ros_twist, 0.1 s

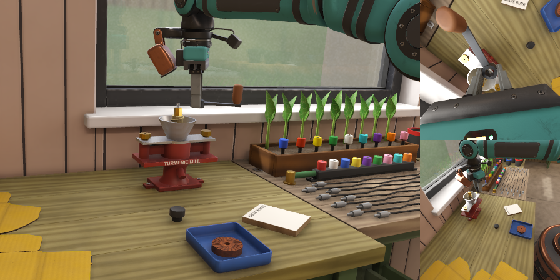R 799 221 217, -1 -5 -100, -92 40 -1, 30. Camera -184 552 372, 91 -34 -23, -34 -94 7

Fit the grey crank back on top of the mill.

twist: {linear: {x: 0.089, y: 0.045, z: 0.041}, angular: {x: -0.02, y: -0.01, z: 1.84}}
gripper: {position: 0.000}
